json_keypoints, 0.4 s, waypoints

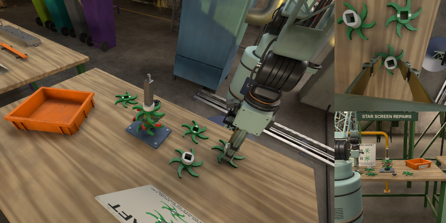R 642 7 817, 0 0 -100, -100 -1 0, 68. Base. Camera 1098 -48 1320, -65 -36 -68, -54 84 8
{"arm": {"points": [641.7, 6.6, 936.8, 686.1, 7.1, 817.0, 598.0, 6.2, 816.7]}, "base": [0.0, 0.0, 0.000]}

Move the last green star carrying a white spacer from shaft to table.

{"arm": {"points": [641.9, 6.7, 948.8, 687.4, 7.1, 828.9, 596.7, 6.2, 828.8]}, "base": [0.0, 0.1, 0.000]}
